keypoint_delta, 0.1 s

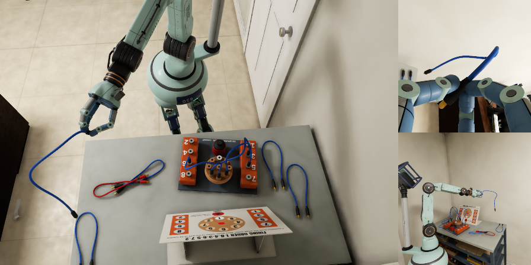R -320 715 409, -40 24 -88, -89 -34 31, 6, tips 0 -15 144, 4 7 143, -6 6 141. Base. Camera 1213, 0 87 49, 100 0 0

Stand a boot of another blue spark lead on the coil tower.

R494505504518492491504468491t500524486i476481477m521484482 B500500500
